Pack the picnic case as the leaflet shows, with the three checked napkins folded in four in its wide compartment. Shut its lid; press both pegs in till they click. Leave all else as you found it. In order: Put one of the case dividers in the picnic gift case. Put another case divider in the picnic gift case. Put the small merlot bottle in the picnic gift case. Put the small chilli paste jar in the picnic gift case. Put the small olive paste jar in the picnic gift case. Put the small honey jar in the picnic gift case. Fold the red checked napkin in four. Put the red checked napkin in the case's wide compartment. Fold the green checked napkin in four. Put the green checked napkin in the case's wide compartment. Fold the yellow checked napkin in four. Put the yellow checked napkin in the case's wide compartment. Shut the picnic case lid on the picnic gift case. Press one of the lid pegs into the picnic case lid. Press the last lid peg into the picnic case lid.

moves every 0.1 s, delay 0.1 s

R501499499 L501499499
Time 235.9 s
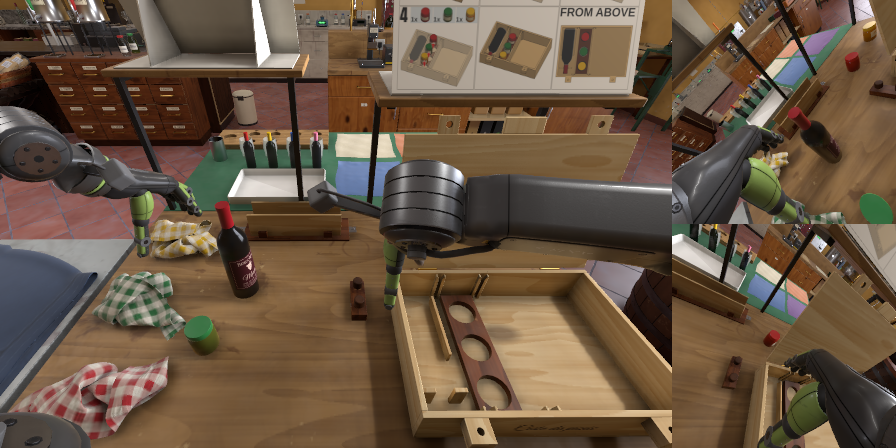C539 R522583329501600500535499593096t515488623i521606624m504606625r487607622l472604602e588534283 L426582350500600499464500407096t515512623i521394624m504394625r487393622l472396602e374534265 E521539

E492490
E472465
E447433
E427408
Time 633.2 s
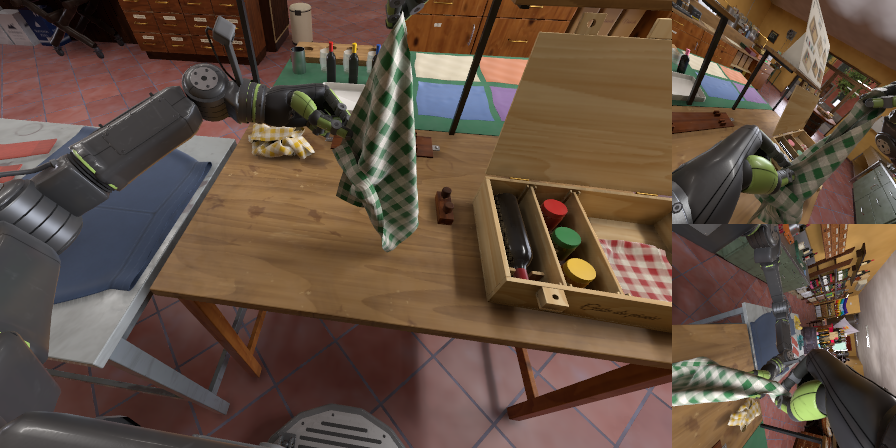C550 R514523348479583552407499464000t513540624i517550625m507545563r490543556l478542551e591527296 L503565353575527440438499422000t516460625i518446626m506455563r490459557l479459551e402568308 E508550

R504501499494515500500 L492494500504496505500
R504501500494514500500 L492495500504496505500r500499499
R504501500494514500500 L493494500504496506500
R504501500494515500500 L493494500504495506500
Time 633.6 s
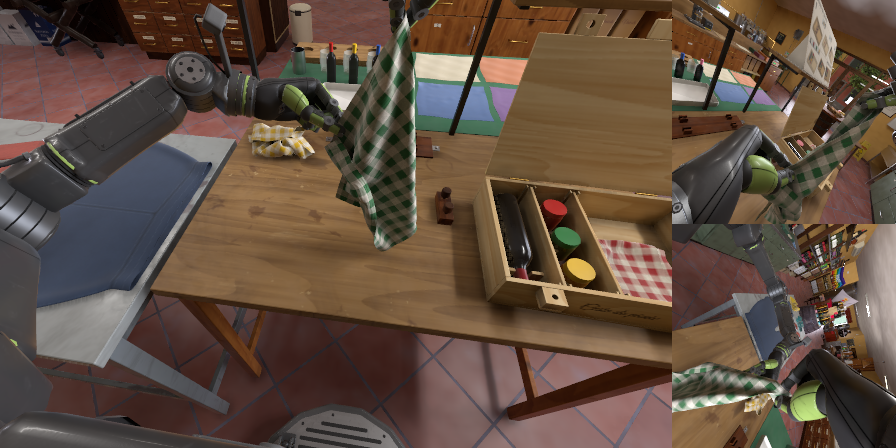C550 R516525348490588547401497485000t513540624i517550625m507545563r490543556l478542551e592524294 L500563354576536446443499418000t516460625i518446626m506455563r490458556l478459551e398564306 E508550

R504501499494515500500 L493494499504495506500
R504502499494515499500 L493494499504496506500e492484496
R504502499495515499500e500491496 L494493500504496506500e493485497
R505502500494515500500e500490496 L494493500504496506500
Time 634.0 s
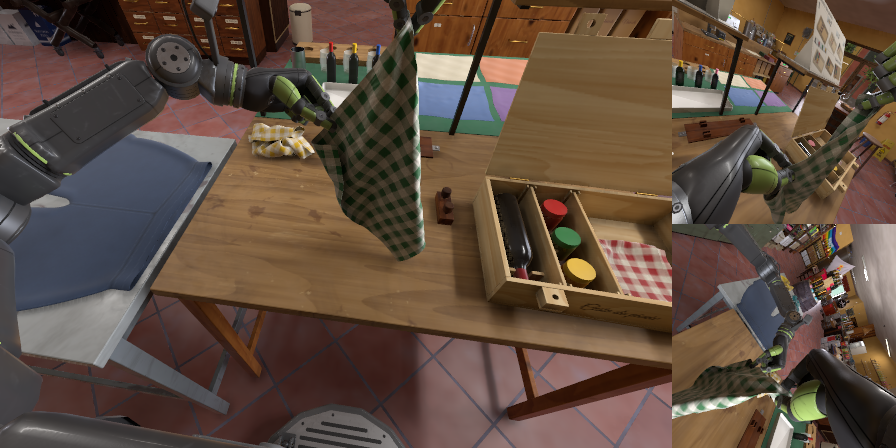C550 R518525348501592540400497508000t513540624i517550625m507545563r490543556l478542551e592521292 L496561355576546454448499414000t516460625i518446626m506455563r490457556l478459551e394558304 E508550

R505501500494514500500 L495493499504496506500
R505503500494514500500 L495495499503496506500
R505502500495515502500 L495493499503496506500
R506503500496515503500 L495493499503496507500
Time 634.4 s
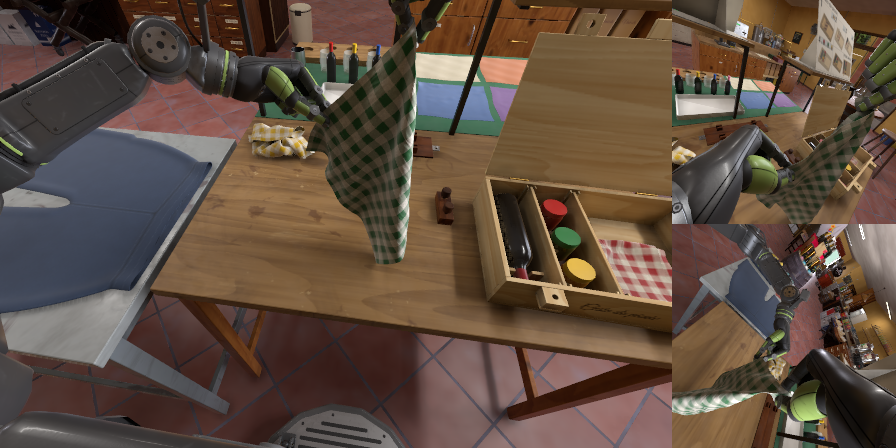C550 R520527349509595530405499530000t513540624i517550625m507545563r490543556l478542551e592518291 L493560355574555461454499411000t516460625i518446626m506455563r490457556l478459551e392553302 E508550

R506504499496514503500 L496493499503497507500
R507504499496515504500 L496492500503497507500
R507504500495515504500 L496493500503496507500
R507504500495514504500 L496492499503496507500
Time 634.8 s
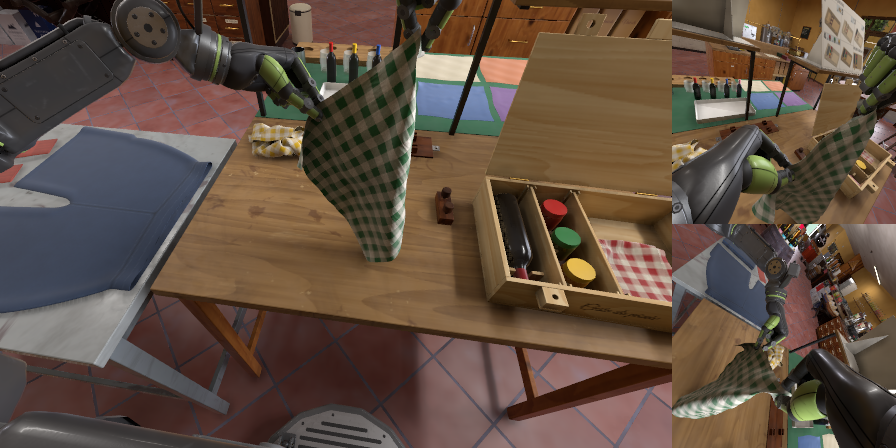C550 R522529349510597521414497551000t513540624i517550625m507545563r490543556l478542551e594518290 L491557356570564467459498409000t516459625i518446626m506455563r490457556l478459551e391549302 E508550

R506504500496514503500 L496492498503497507500
R507505500496515503500e503496496 L497492499503497507500
R507505500495515504500e503496495 L497492499503496507500
R506504499495515504500 L498492499503496506500
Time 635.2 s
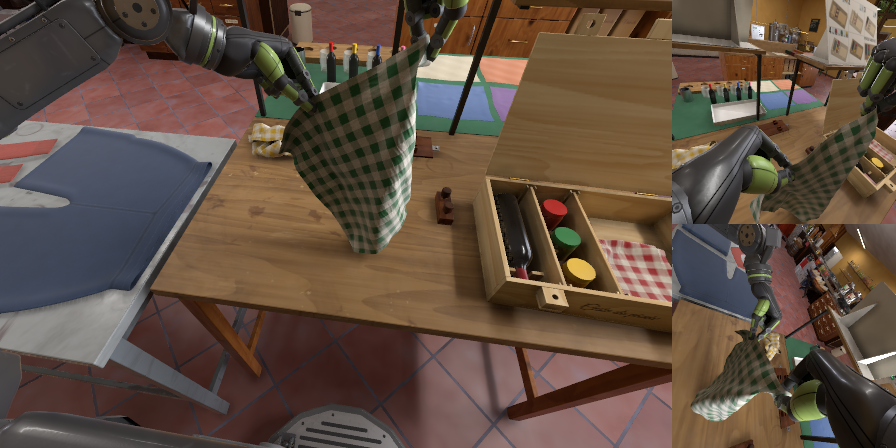C550 R525532349508599512428498569000t513540624i517550625m507545563r490543556l478542551e596517288 L489555356564572474464498407000t516459625i518446626m506455563r490457556l478459551e391544301 E508550

R506505499496514504500 L499493498503497507500
R506505500496514504500 L499492498503497507500
R507505500497515504500 L499492498502496507500
R506504499498515505500 L499493499502496507500e504487501
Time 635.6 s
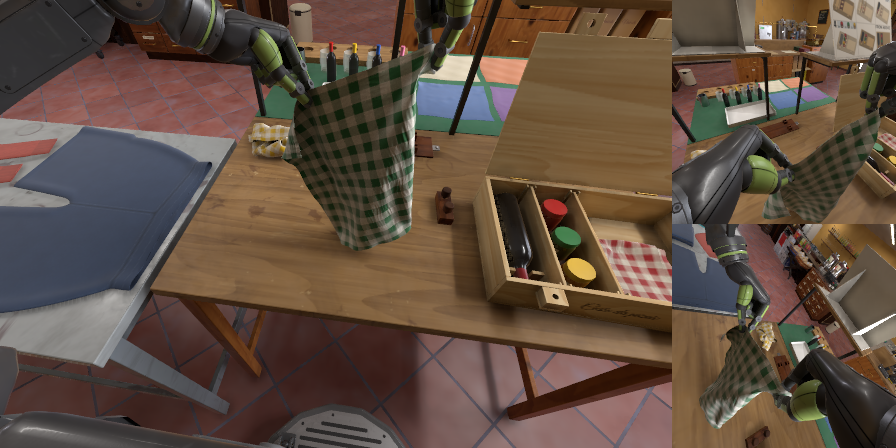C550 R527535349503600503445499583000t513540624i517550625m507545563r490543556l478542551e597516287 L487552356558579481469499405000t516459625i518446626m506455563r490457556l478459551e392540301 E508550

R506504499499515506500 L499492499502497507500e505486501
R506504499499515506500 L499491498502497507500
R506504499499514505500 L499492498502496507500
R506504499499514505500 L499492499502496507500
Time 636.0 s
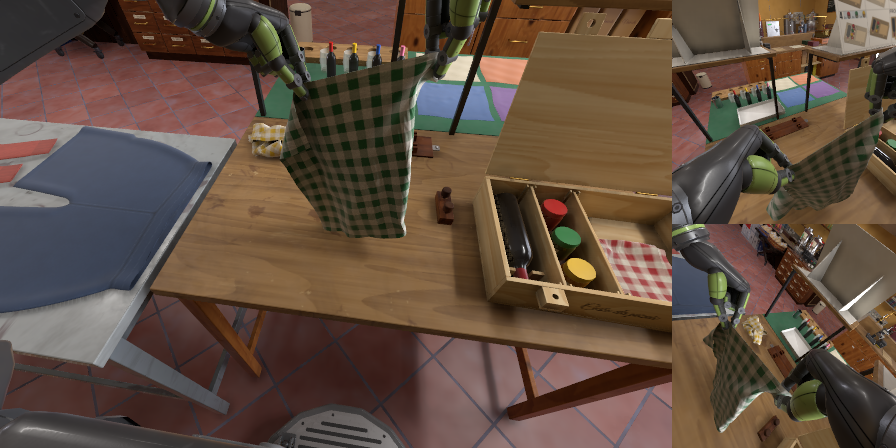C550 R529537349495600501465498594000t513540624i517550625m507545563r490543556l478542551e599517285 L486549357550585486474499403000t516459625i518446626m506455563r490457556l478459551e393534302 E508550

R506505499499515506500 L499492499501496507500i502520492
R505505498499515506500 L500492498501496507500
R505504498499515506500e504497495 L500492498502497508500
R505504498499515506500 L500492499502497507500
